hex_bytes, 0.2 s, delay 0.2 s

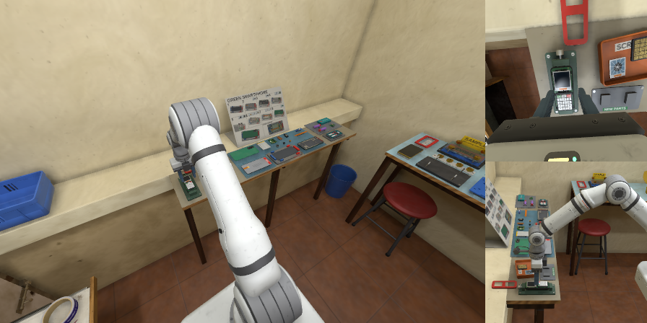R -261 648 638, 0 100 -1, 86 0 51, 48. Camera 712, 0 65 76, 100 0 0

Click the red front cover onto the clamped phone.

A2887084080080080072F
